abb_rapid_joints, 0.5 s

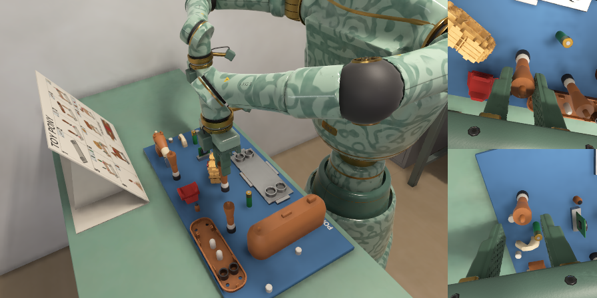R joints 99 59 -92 123 -126 107 -149, 419 -247 139, -1 0 -100, 1 100 0, 41. L joints 110 11 -109 85 128 -88 95, 508 17 125, 0 0 -100, 2 100 0, 23. Torso joints 283. Base. Camera 740 539 657, -32 -70 -64, -87 48 -8
T_ROB_R: MoveAbsJ [99.1,58.6,-92.2,122.8,-125.5,106.9,-149.3], vmax, fine, tool0;
T_ROB_R: g_MoveTo 40.5;
T_ROB_L: MoveAbsJ [110.0,10.5,-109.4,84.8,127.8,-87.5,95.3], vmax, fine, tool0;
T_ROB_L: g_MoveTo 23.0;
Set_torso [283.0];
Set_base [0.0,0.0,0.0];

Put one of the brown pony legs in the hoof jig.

T_ROB_L: MoveAbsJ [117.7,21.9,-111.0,110.7,126.1,-84.7,107.3], vmax, fine, tool0;
T_ROB_L: g_MoveTo 0.6;
